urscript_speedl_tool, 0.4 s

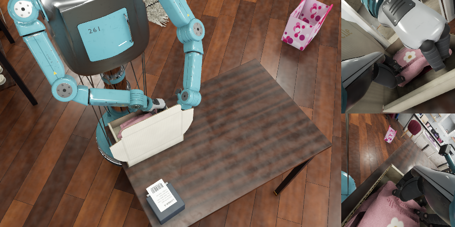R -98 1279 769, -9 100 -4, 90 9 43, 1, tips 15 41 123, 16 58 125, 4 56 124. L -50 1279 677, -7 100 -5, 81 9 58, 3, tips 18 -39 123, 26 -56 125, 5 -58 126. Base. Camera 1334, -2 86 52, 100 2 0

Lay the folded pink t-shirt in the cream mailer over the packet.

speedl(in_tool([0.002, 0.005, 0.001, 0.00, 0.00, 0.00]), a=5) # right
rq_move(255) # right
set_thumb([0.000, 0.000, 0.000]) # right
set_index([0.000, 0.000, 0.000]) # right
set_middle([0.000, 0.000, 0.000]) # right
speedl(in_tool([-0.002, 0.004, 0.001, -0.01, 0.01, 0.00]), a=5) # left
rq_move(255) # left
set_thumb([0.002, -0.002, -0.001]) # left
set_index([0.001, -0.002, 0.003]) # left
set_middle([0.000, 0.003, -0.002]) # left
set_base([0.000, 0.000, 0.000])
